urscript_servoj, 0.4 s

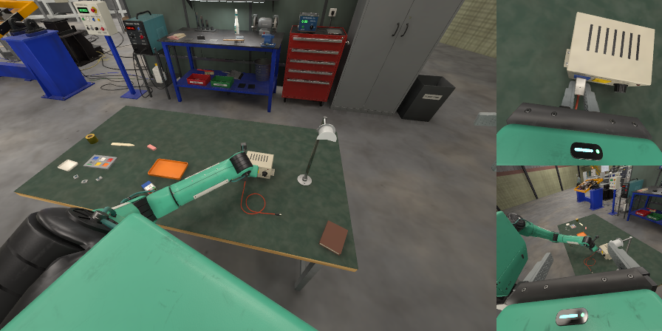R joints 48 35 -7 114 -65 84 -24, 499 -169 1383, 0 97 -25, 100 0 0, 110. L joints 22 37 -33 98 -162 75 50, 639 338 881, 51 16 -85, 30 -96 -1, 17. Torso joints 770. Camera 125 39 1562, 60 34 -72, 49 -87 0
servoj([0.8376, 0.6160, -0.1164, 1.9925, -1.1421, 1.4724, -0.4238]) # right
rq_move(0) # right
servoj([0.3816, 0.6482, -0.5775, 1.7070, -2.8288, 1.3088, 0.8753]) # left
rq_move(216) # left
set_torso([0.770])

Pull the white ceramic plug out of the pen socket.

servoj([0.8367, 0.6175, -0.1141, 1.9977, -1.1407, 1.4714, -0.4207]) # right
servoj([0.3503, 0.6617, -0.5754, 1.7608, -2.8416, 1.3290, 0.9014]) # left
rq_move(255) # left
